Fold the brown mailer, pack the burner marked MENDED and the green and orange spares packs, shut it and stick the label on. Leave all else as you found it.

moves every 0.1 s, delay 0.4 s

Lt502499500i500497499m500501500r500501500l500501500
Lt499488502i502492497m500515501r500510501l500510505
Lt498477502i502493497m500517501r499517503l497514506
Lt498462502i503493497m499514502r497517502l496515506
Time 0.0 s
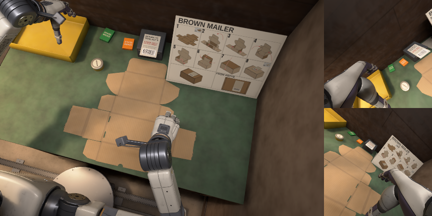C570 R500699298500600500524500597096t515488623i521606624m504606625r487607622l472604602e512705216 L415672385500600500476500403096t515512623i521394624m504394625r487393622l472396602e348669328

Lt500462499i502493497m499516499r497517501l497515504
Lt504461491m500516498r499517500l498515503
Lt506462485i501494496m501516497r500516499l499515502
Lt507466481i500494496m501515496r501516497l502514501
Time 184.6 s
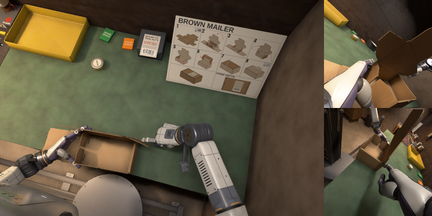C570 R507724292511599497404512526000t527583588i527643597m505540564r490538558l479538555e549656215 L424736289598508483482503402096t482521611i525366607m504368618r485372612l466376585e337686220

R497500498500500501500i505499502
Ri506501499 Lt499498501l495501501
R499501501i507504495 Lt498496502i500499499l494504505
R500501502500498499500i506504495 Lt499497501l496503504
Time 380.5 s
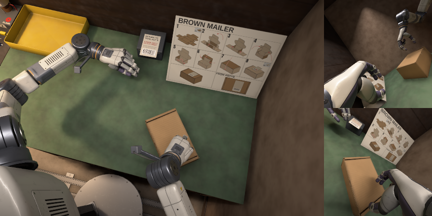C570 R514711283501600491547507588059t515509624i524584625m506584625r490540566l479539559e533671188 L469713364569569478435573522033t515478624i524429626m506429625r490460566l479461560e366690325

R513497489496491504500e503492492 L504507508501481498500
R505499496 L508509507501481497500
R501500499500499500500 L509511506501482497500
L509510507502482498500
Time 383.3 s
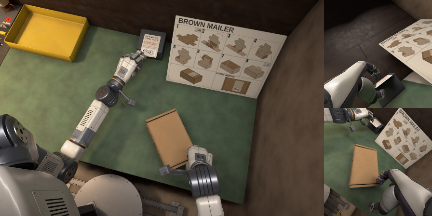C570 R526707271496597477516524596059t515509624i524584625m506584625r490540566l479539559e538662178 L478727385545555571471584454034t515478624i524429626m506429625r490459566l479461560e410717269

L512506518e511500518
L510502515e509500516
L507500511e506500512
L504500506e502500507
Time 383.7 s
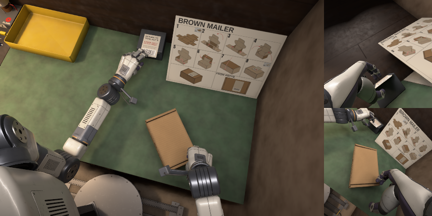C570 R526707271496597477516524596059t515509624i524584625m506584625r490540566l479539559e538662178 L480728388545555571471584454034t515478624i524429626m506429625r490459566l479461560e413717272

Le500500503
hold
hold
hold
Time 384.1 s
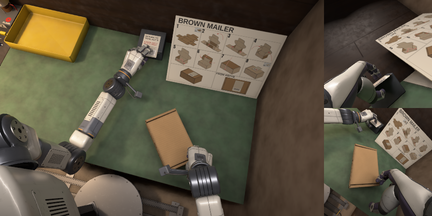C570 R526707271496597477516524596059t515509624i524584625m506584625r490540566l479539559e538662178 L484729395545555571471584454034t515478624i524429626m506429625r490459566l479461560e417717279

Lt500496500i500506500m500505500
hold
Lt500496500i500506500m500505500
Lt500496500i500506500m500505500
Li500506500m500505500
Lt500497500i500506500m500505500
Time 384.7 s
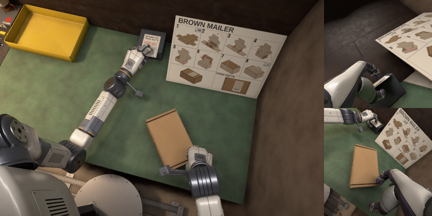C570 R526707271496597477516524596059t515509624i524584625m506584625r490540566l479539559e538662178 L484729396545555571471584454032t515477624i524430626m506430625r490459566l479461560e417717279

Lt500496500i500506500m500505500
Li500506500m500505500
Lt500496500i500506500m500505500
Lt500496500i500501499m500505500
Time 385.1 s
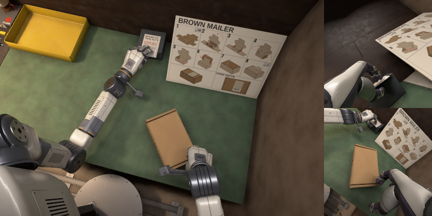C570 R526707271496597477516524596059t515509624i524584625m506584625r490540566l479539559e538662178 L484729396545555571471584454020t515472624i524438626m506437625r490459566l479461560e417717279

Lt500496500m500505500
Lt500496500i499500499m500501500
L500502500500500500500t500496500
Lt499496500
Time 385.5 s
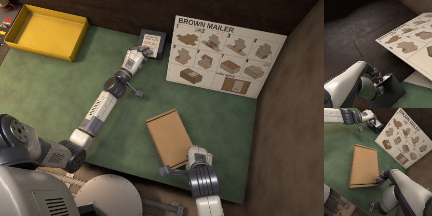C570 R526707271496597477516524596059t515509624i524584625m506584625r490540566l479539559e538662178 L484729395545555571471584454010t515468624i524444626m506443625r490459566l479461560e417717279

Lt500499500m500502499
Lt500496499i500503499m499505498r500500499l500500499
Lt501492497i499505498m499507497r500500497l500500497
Lt501489496i499506498m499508496l501500497
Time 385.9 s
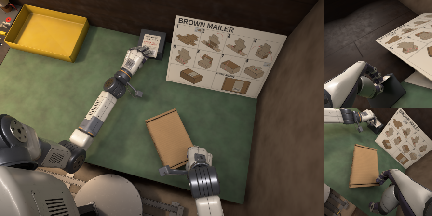C570 R526707271496597477516524596059t515509624i524584625m506584625r490540566l479539559e538662178 L484729395545555571471584454005t516464624i524444625m507443626r490459566l479461560e417717279

L500501501m500508496r500500497
Lt501493497m500508496r500500497l501499497
Lt501494498
Lr500500497
